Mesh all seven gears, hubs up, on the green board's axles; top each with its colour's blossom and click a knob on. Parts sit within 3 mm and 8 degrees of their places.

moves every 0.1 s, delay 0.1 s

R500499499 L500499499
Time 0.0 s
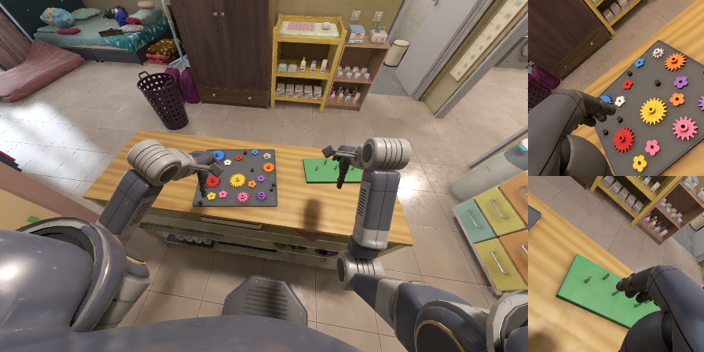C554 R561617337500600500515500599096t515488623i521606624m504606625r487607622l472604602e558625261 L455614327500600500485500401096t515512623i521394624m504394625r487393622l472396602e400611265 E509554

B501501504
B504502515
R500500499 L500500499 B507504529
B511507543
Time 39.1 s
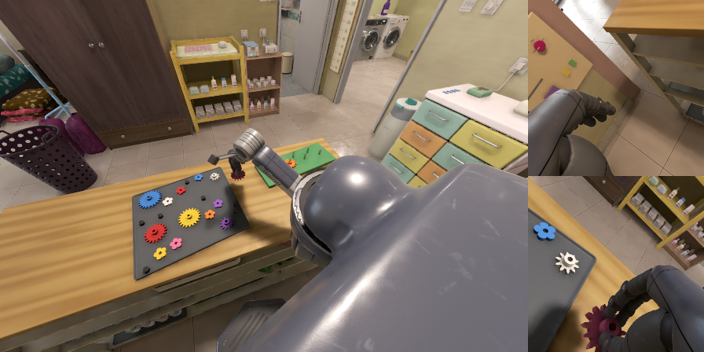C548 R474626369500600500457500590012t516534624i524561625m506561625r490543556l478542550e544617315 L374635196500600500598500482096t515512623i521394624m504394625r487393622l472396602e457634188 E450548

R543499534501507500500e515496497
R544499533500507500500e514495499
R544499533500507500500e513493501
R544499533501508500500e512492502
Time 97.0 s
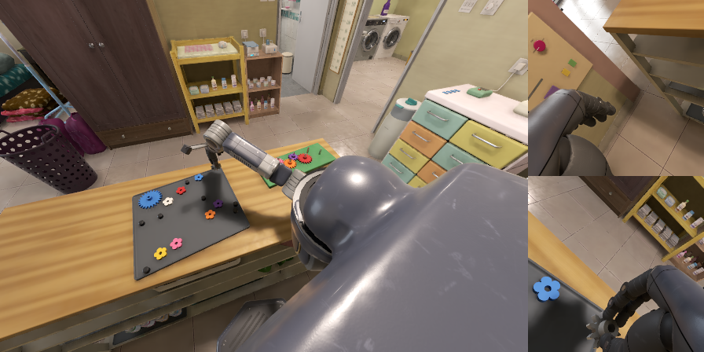C548 R448628382500600500453500588012t515533624i524559625m506561625r490542556l478542551e528607331 L375635196500600500598500482096t515512623i521394624m504394625r487393622l472396602e458634188 E450548

R552498518500510500500e525504491
R552500518500510500500e525503491
R552500518500510499500
R553500518500510499500
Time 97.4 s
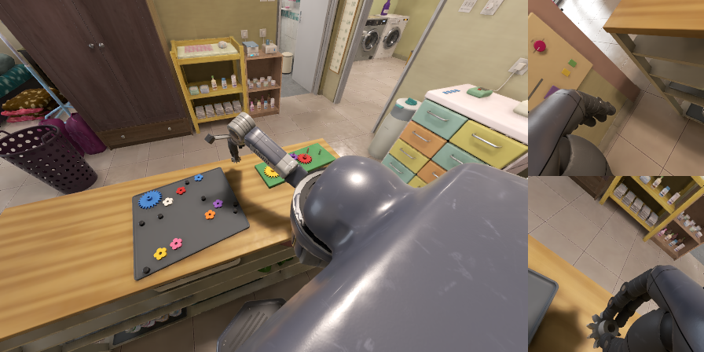C548 R470626390499600500467500594012t515533624i524559625m506561625r490543556l478542551e539609327 L374635196500600499598500482096t515512623i521394624m504394625r487393622l472396602e458634188 E450548

R553499518500510500500
R552499518500510500500e518499492
R552499518500510500500e517497494
R552499518500510500500e516497494
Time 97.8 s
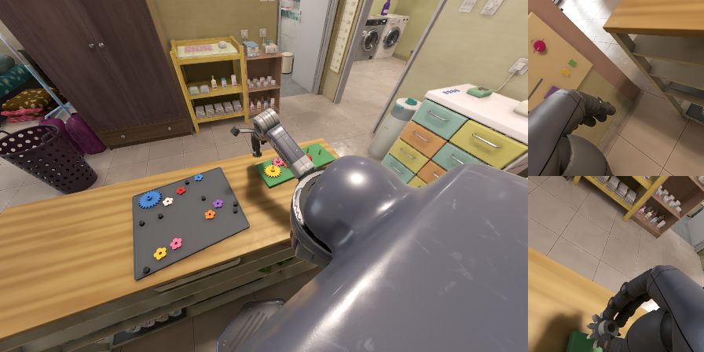C548 R493626398500600500482500598012t515533624i524559625m506561625r490543556l478542551e547610322 L374635196500600499598500482096t515512623i521394624m504394625r487393622l472396602e458634188 E450548

R552499518500510499500e514497496
R552499518500511499500e513496497
R552499518501511500500e512495498
R552498518501510500500e512493499
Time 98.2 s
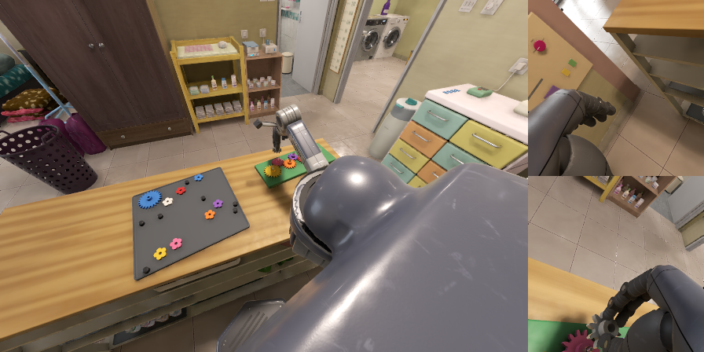C548 R516626407500600499498501600012t515533624i524559625m506561625r490543556l478542551e553608320 L374635196500600499598500482096t515512623i521394624m504394625r487393622l472396602e457634188 E450548

R552499517500510500500e511491501
R552499517500510500500e510490502
R550500517501510499500e509489503
R547503516501509499500
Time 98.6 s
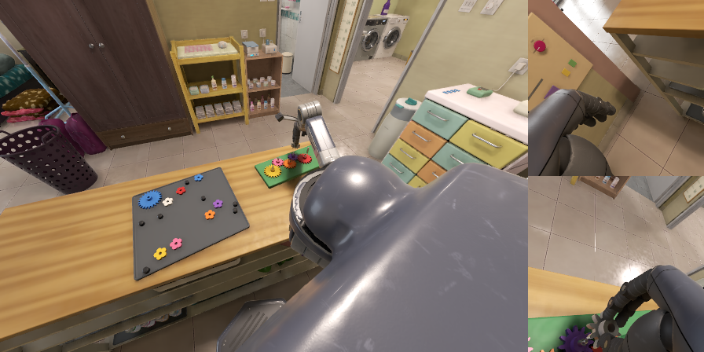C548 R539626415499600500513501599012t515533624i524559625m506561625r490543556l478542551e558605320 L374635196500600499598500482096t515512623i521394624m504394625r487393622l472396602e457634188 E450548

R536506512500507500500t500510497
R520509506500504500500
R507509501
hold
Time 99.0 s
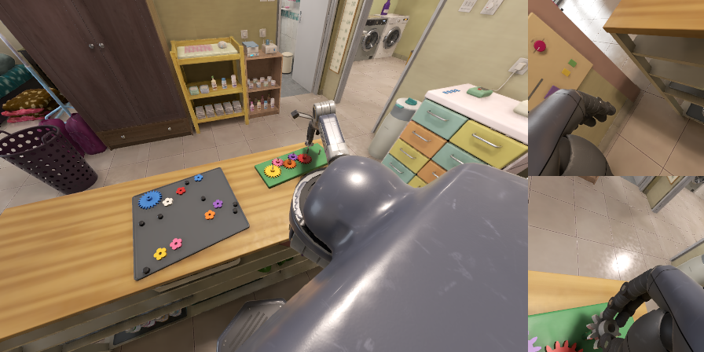C548 R554629421499600499523501597012t514533624i524559625m506561625r490543556l478542551e560602322 L374635196500600499598500482096t515512623i521394624m504394625r487393622l472396602e457634189 E450548

hold
hold
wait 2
R499499499
hold
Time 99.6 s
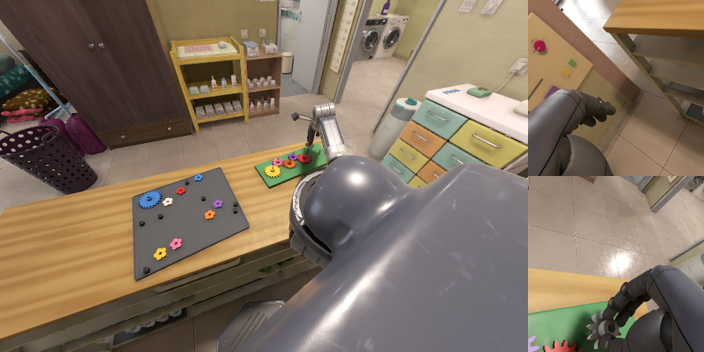C548 R554630421500600500523500597012t514533624i524559625m506561625r490543556l478542551e560602321 L374635196500600499598500482096t515512623i521394624m504394625r487393622l472396602e457634189 E450548

hold
hold
R500500499501503500500
R499501499501507500500
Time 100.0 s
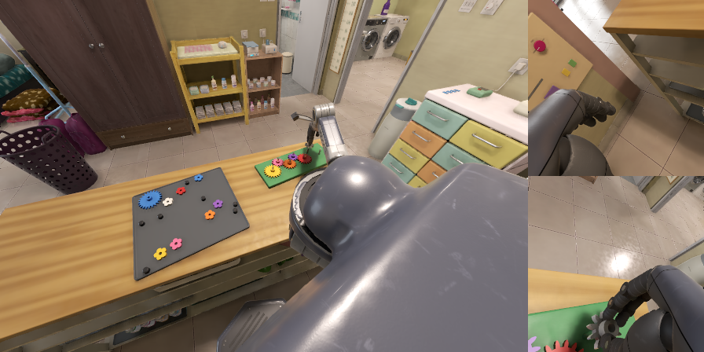C548 R554631421500600500524500597012t514533624i524559625m506561625r490543556l478542551e560602321 L374635196500600499598500482096t515512623i521394624m504394625r487393622l472396602e457634189 E450548

R498502499500509500500
R499502499500510500500
R499503499500508500500t502510497
R500503499
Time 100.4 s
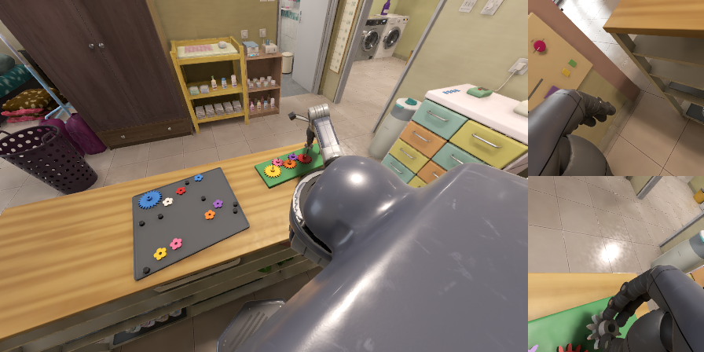C548 R554632421500600500537500593012t514533624i524559625m506561625r490543556l478542551e558603322 L374635196500600499598500482096t515512623i521394624m504394625r487393622l472396602e457634189 E450548

R500504499
R500504499
R500504499
R500504498
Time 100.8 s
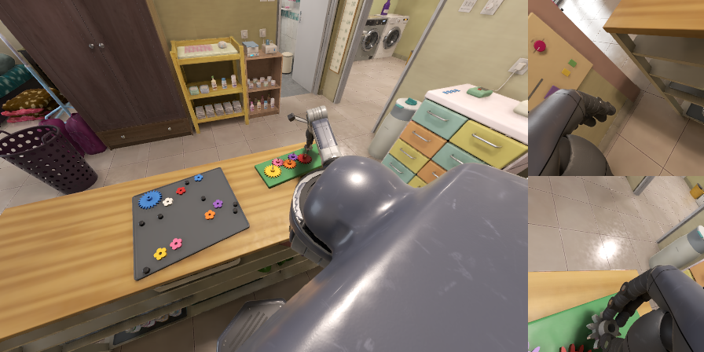C548 R554634421500600500538500592012t515533624i524559625m506561625r490543556l478542551e557604322 L374635196500600499598500482096t515512623i521394624m504394625r487393622l472396602e457634189 E450548

R500504498
R500504499
R500504499
R500504499
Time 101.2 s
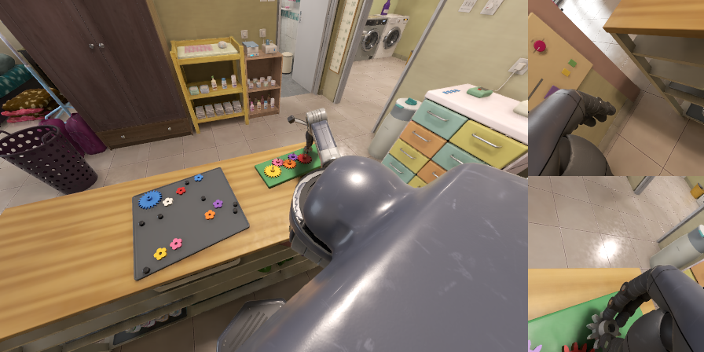C548 R554637421500600500538500593012t515533624i524559625m506561625r490543556l478542551e557605321 L374635196500600499598500482096t515512623i521394624m504394625r487393622l472396602e457634189 E450548

R500504499
R500504499
R500504499
R500504499
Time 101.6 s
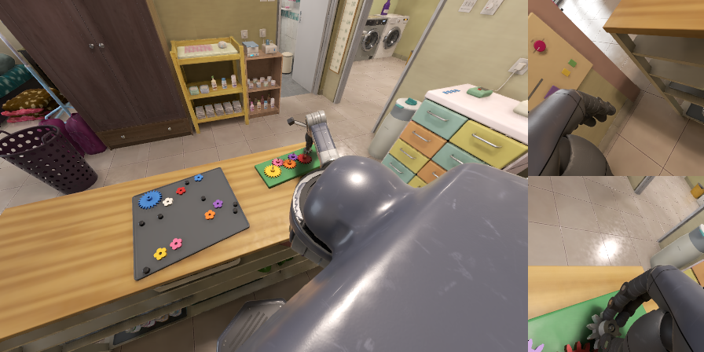C548 R554639421500600500538500593012t515533624i524559625m506561625r490543556l478542551e557606321 L374635196500600499598500482096t515512623i521394624m504394625r487393622l472396602e457634189 E450548

R500504498
R500504498
R500504499
R500504499
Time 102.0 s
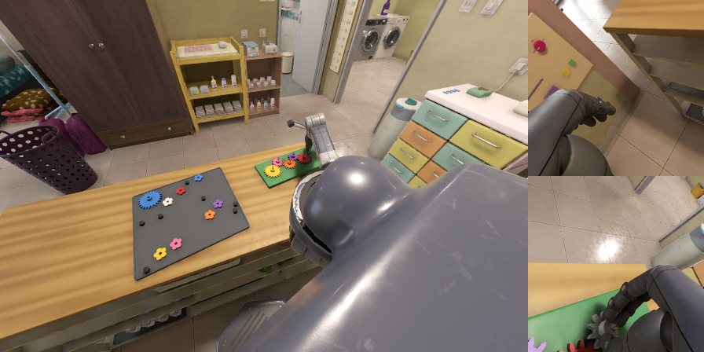C548 R554641421500600500538500593012t515533624i524559625m506561625r490543556l478542551e556606320 L374635196500600499598500482096t515512623i521394624m504394625r487393622l472396602e457634189 E450548

R500502499
R500500499
hold
hold
R500498499t501505498i500497499m500498499
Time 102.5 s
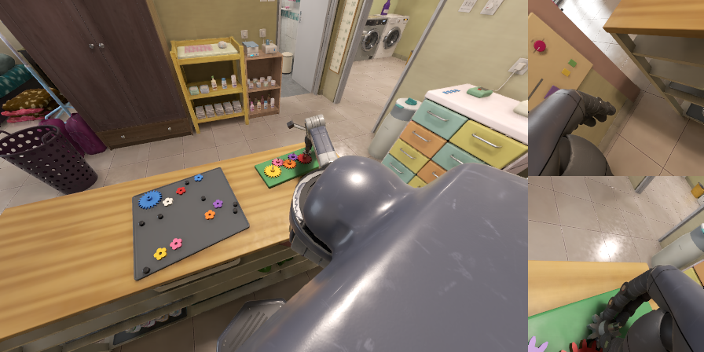C548 R554642421500600500538500593012t515533624i524559625m506561625r490543556l478542551e556607320 L374635196500600499598500482096t515512623i521394624m504394625r487393622l472396602e457634189 E450548

R500497499t500499500i500499500m500499500
Rt500499500i500502500m500502500
Rt500498500i500503500m500503500
Rt500497500i500504500m500504500
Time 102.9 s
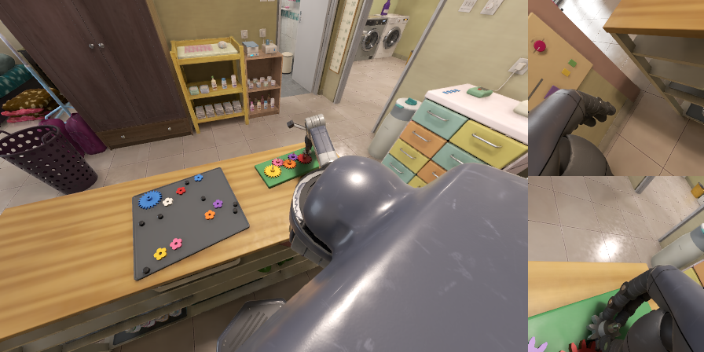C548 R554642421500600500538500593015t514531624i524561625m506562625r490543556l478542551e556607320 L374635196500600499598500482096t515512623i521394624m504394625r487393622l472396602e457634189 E450548

hold
R500498498t500496500i500505500m500503500r500499504l500499503
R500493498t501494500i500508500m500506500e504496501
R500485498r500498507l501498506
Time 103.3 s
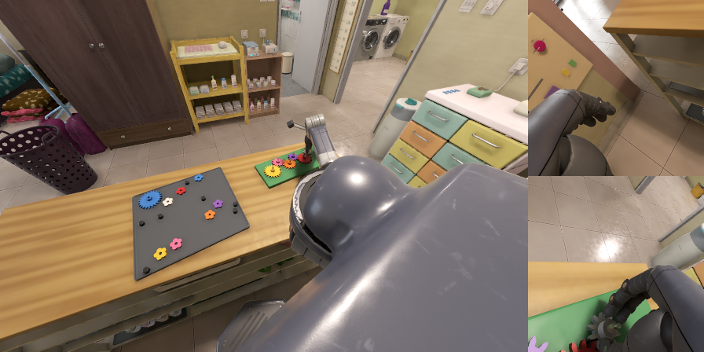C548 R554642421500600500538500593023t514527624i524565625m506566625r490542558l478541552e556607320 L374635196500600499598500482096t515512623i521394624m504394625r487393622l472396602e457634189 E450548

R496471497
R489462494500499500500t500498500r500501503l500500503
R474467488500495500500r500500502l500500502
R459481482500491500500r500500502l500500502e497504499
